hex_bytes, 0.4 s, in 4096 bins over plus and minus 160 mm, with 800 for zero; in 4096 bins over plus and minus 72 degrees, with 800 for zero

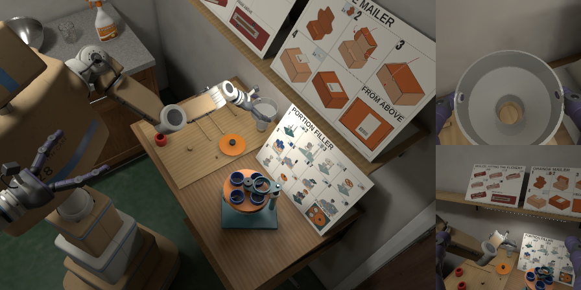R -291 620 413, 61 7 79, 79 -1 -61, 126, tips 0 -74 146, 0 74 147. L 191 1132 975, 73 66 20, 26 0 -97, 105, tips 0 62 146, 0 -60 147. Base. Camera 1289, 0 82 57, 100 0 0

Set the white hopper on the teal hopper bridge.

8008007F980080080000080080080080080080095491F4D66C48A38ED481800800800800800800800800800
